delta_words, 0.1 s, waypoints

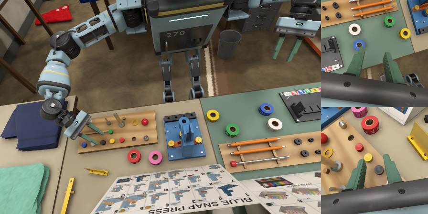R -325 655 274, 70 64 -32, -42 0 -91, 34. L 394 460 476, -20 85 -49, -93 -1 37, 36. Base. Camera 734, -8 84 53, 100 9 0

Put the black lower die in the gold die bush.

R left 1 down 8 tipaway 0 L down 1 away 1 tipaway 0 B499500500
